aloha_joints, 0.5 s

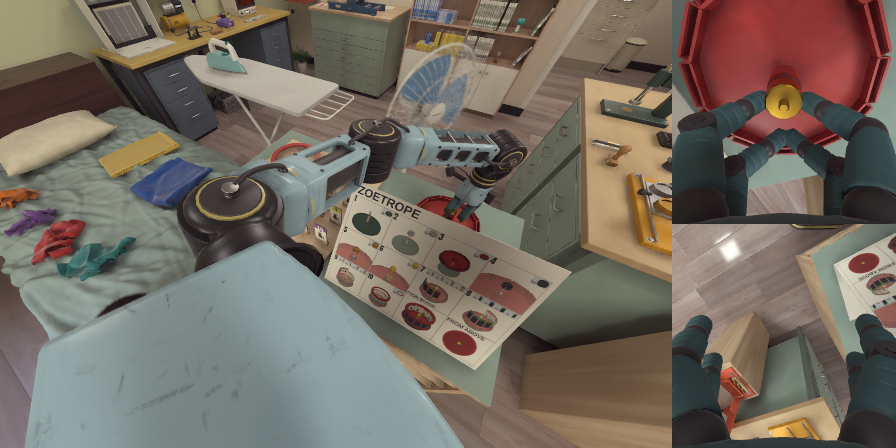R joints 128 55 -105 110 -65 98 144, 418 -217 355, 0 0 -100, 0 100 0, 112, tips 19 -66 131, 19 66 131, -19 66 131, -19 -66 131. L joints 78 25 -86 50 -97 82 31, 613 226 101, 0 0 -100, 99 11 0, 21, tips 18 18 130, 19 -19 130, -19 -3 129, -19 7 129. Torso joints 752. Base. Head 59 54. Camera 94 61 623, 30 50 -81, 85 -52 0
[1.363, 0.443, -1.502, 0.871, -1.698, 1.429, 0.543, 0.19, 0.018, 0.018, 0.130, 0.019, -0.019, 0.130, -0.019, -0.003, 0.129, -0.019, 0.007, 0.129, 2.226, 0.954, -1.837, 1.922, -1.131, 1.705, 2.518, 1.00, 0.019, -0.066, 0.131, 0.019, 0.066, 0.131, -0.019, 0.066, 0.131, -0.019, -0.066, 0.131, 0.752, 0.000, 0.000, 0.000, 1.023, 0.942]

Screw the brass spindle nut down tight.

[1.366, 0.492, -1.515, 0.959, -1.696, 1.430, 0.122, 0.05, 0.018, -0.006, 0.117, 0.019, 0.020, 0.106, -0.019, 0.030, 0.102, -0.019, -0.027, 0.103, 2.226, 0.954, -1.837, 1.924, -1.130, 1.704, 2.520, 1.00, 0.019, -0.066, 0.131, 0.019, 0.066, 0.131, -0.019, 0.066, 0.131, -0.019, -0.066, 0.131, 0.752, 0.000, 0.000, 0.000, 1.021, 0.941]
